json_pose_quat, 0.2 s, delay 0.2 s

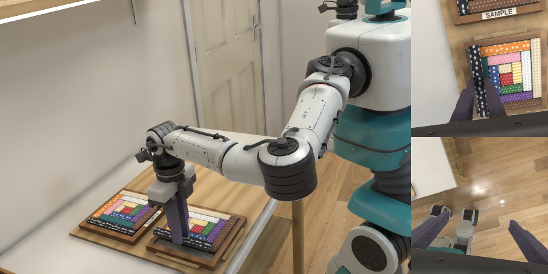R 315 -197 252, 0 0 -100, 0 -100 0, 128. L 206 573 60, 1 0 -100, 41 -91 0, 21. Camera -473 916 669, 75 -50 -43, -59 -80 -11
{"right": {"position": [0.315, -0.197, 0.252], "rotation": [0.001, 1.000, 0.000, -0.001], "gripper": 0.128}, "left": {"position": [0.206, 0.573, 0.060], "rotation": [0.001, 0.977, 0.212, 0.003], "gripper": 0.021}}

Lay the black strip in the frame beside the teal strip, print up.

{"right": {"position": [0.316, -0.197, 0.251]}, "left": {"position": [0.197, 0.578, 0.055], "rotation": [-0.002, 0.977, 0.213, 0.003], "gripper": 0.016}}
